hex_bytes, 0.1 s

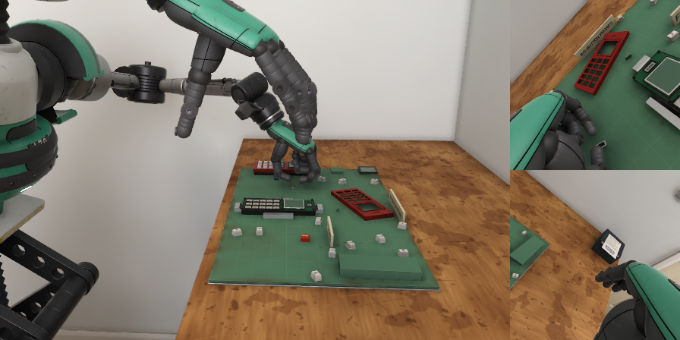R -13 110 479, 0 100 0, 100 0 -7, 96, tips 15 -12 123, 21 106 124, 4 106 125, -13 107 122, -28 104 102. L 85 350 987, 0 100 0, -96 0 28, 6, tips 17 -31 106, 18 -60 108, 6 -43 74, -10 -40 66, -21 -39 59. Base. Camera 365, 0 31 95, 100 0 0

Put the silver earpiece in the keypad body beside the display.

800800800800800800000800800800800800800800800800800800800800800800800800800800800800F2B800800800800800800800800800800800800800800800800800800
